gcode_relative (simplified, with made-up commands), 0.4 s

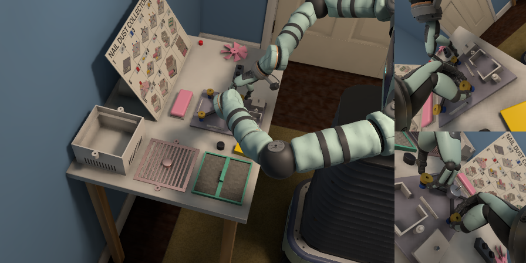R 509 -54 49, 0 0 -100, 98 20 0, 21, tips 12 21 105, 21 54 106, 5 55 105. L 510 54 48, 0 1 -100, -9 100 2, 21, tips 13 -21 104, 21 -54 106, 6 -54 105. Base. Camera 368 988 1166, 17 -60 -78, -96 -28 1

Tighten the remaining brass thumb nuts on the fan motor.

T1 G91 G1 X-1.3 Y-0.5 Z-0.5 A0.2 B0.4 C38.7 S31.0
T1 M100 (thumb) 0.4 -4.6 -0.8
T1 M100 (index) 0.2 6.8 -0.9
T1 M100 (middle) 0.0 3.6 -0.1
T2 G91 G1 X-1.0 Y0.0 Z-0.2 A-0.1 B-0.2 C37.9 S28.2
T2 M100 (thumb) -0.3 1.4 -0.1
T2 M100 (index) 0.0 -3.1 0.0
T2 M100 (middle) 0.0 -3.8 0.1
